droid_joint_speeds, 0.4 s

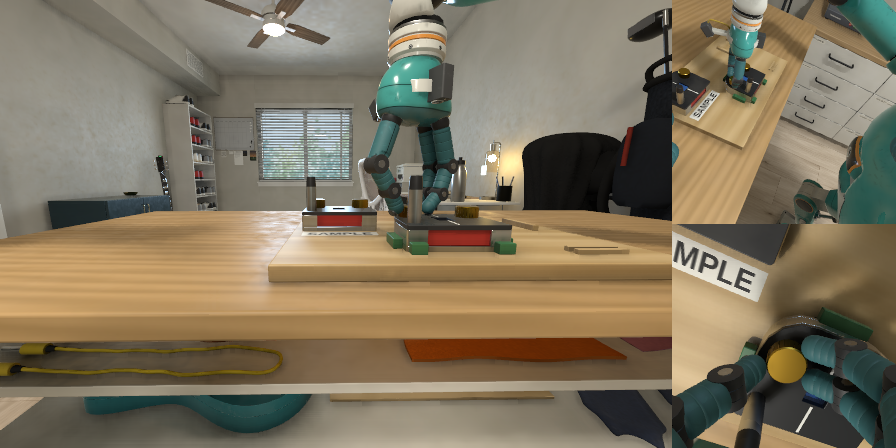R joints 128 44 -77 93 -78 92 -50, 500 -6 62, 0 0 -100, 62 -79 0, 21, tips 0 -20 145, 12 19 146, -12 18 146. L joints 33 83 67 120 -38 90 -79, 299 268 323, 29 -84 -46, -86 -44 27, 126, tips 0 75 145, 12 -74 147, -12 -74 147. Torso joints 328. Base. Camera 179 18 87, 97 19 -17, 19 -98 0

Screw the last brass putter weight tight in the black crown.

[0.02, 0.00, -0.02, -0.01, 0.02, 0.00, -0.54, 0.99, 0.000, 0.024, -0.011, 0.000, -0.016, -0.007, 0.000, -0.016, -0.007, 0.00, 0.01, 0.00, -0.01, 0.00, 0.00, 0.00, 0.00, 0.000, 0.000, 0.000, 0.000, 0.000, 0.000, 0.000, 0.000, 0.000, -0.002, 0.000, 0.000, 0.000]
